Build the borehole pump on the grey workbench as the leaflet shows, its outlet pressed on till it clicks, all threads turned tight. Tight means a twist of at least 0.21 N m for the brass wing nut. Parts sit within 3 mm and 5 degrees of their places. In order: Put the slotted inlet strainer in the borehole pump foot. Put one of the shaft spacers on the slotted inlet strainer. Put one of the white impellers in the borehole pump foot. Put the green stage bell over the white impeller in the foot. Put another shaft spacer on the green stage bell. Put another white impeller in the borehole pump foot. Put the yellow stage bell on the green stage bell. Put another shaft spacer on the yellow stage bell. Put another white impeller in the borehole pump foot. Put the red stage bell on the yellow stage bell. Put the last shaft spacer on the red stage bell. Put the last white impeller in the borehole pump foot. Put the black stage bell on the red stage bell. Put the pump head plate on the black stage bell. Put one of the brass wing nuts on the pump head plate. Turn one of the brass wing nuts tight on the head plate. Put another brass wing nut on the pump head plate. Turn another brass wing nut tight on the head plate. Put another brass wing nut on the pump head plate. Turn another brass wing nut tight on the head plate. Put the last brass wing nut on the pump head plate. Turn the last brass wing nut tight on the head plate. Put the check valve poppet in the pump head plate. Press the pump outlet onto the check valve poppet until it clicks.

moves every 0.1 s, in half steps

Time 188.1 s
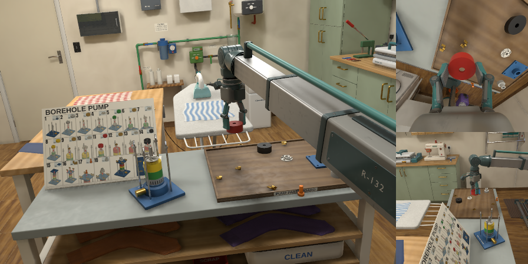C520 R525595530501600500584499554056e529541505

R372466448
R372466448
R370466448
R370466446
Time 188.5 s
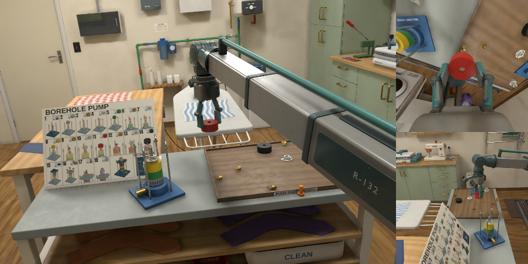C520 R500588520501600500584500554056e510536498

R368470446
R368476446
R368484448
R368492448
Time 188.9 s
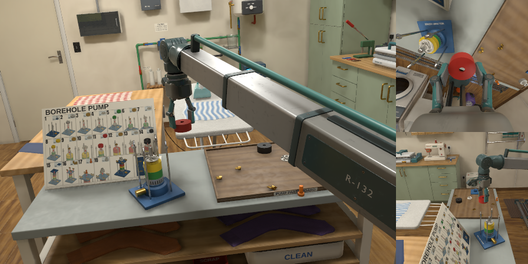C520 R478584512501600500584500554056e490532490

R376500449
R385504453
R412506463
R438504475
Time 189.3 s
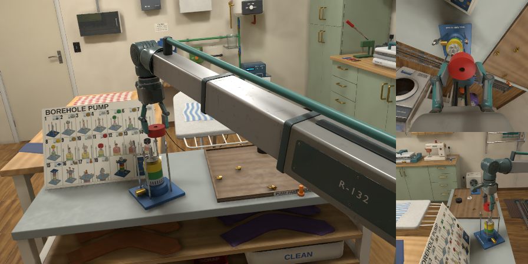C520 R459584504501600500584500554056e473532484

R468502487
R485502495
hold
hold
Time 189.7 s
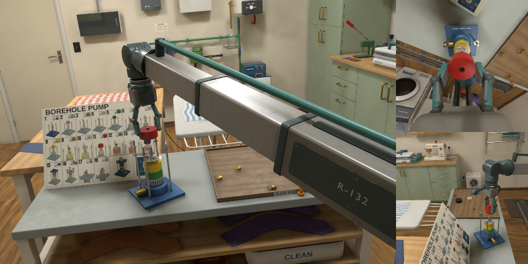C520 R455584502500600500584500554056e469532482

hold
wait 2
R500510500
R500524500
R500546500
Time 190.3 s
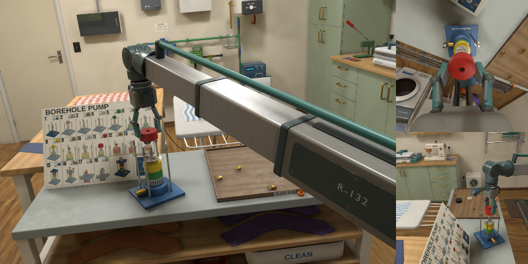C520 R455587502500600500584500554056e469534482

R500562500
R500564500
R500556500
R500544500
